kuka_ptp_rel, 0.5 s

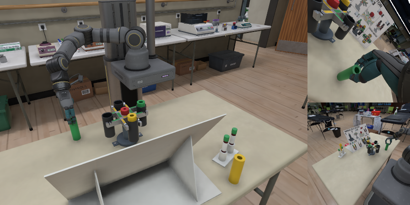R joints 123 84 79 96 -68 45 -29, 306 -411 101, 0 0 -100, 99 -13 0, 27, tips 13 18 105, 18 57 106, 3 58 105. Torso joints 563. Base. Camera 1035 -455 542, -75 43 -49, 50 86 -1

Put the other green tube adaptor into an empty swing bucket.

PTP_REL {A1 0.50, A2 -2.04, A3 2.13, A4 0.48, A5 1.75, A6 1.83, A7 0.56}
GRIP(9.8)
SET_thumb({thumb_x 1.9, thumb_y 14.1, thumb_z -5.3})
SET_index({index_x -0.8, index_y -9.2, index_z -4.0})
SET_middle({middle_x 0.6, middle_y -3.2, middle_z -1.9})
